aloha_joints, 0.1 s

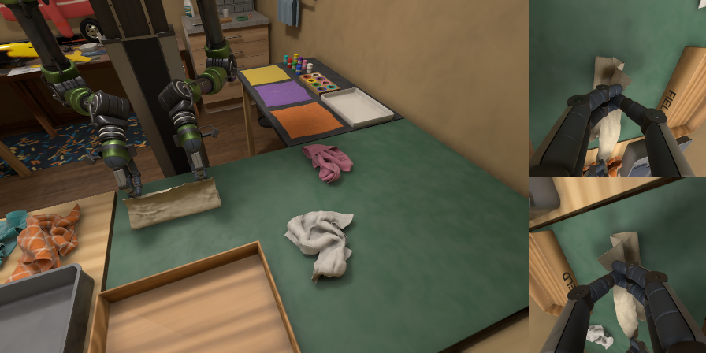R joints -31 -20 123 -39 -55 -133, 439 -100 110, 35 0 -93, -93 11 -35, 0, tips 0 1 143, 12 1 145, -12 1 145. L joints -33 -19 122 -39 -56 -133, 441 90 111, 35 0 -94, 93 10 35, 0, tips 0 -3 143, 12 -2 146, -12 -2 146. Torso joints 658. Base. Camera 993 123 600, -69 21 -70, 32 95 -4
[-0.570, -0.330, 2.135, -0.688, -0.974, -2.313, 0.00, 0.000, -0.003, 0.143, 0.012, -0.002, 0.146, -0.012, -0.002, 0.146, -0.543, -0.348, 2.146, -0.676, -0.953, -2.322, 0.00, 0.000, 0.001, 0.143, 0.012, 0.001, 0.145, -0.012, 0.001, 0.145, 0.658, 0.000, 0.000, 0.000]

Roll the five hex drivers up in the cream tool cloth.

[-0.637, -0.399, 2.130, -0.823, -0.926, -2.158, 0.00, 0.000, -0.024, 0.129, 0.012, 0.017, 0.135, -0.012, 0.017, 0.135, -0.609, -0.421, 2.143, -0.813, -0.902, -2.164, 0.00, 0.000, 0.023, 0.128, 0.012, -0.018, 0.134, -0.012, -0.018, 0.135, 0.658, 0.000, 0.000, 0.000]
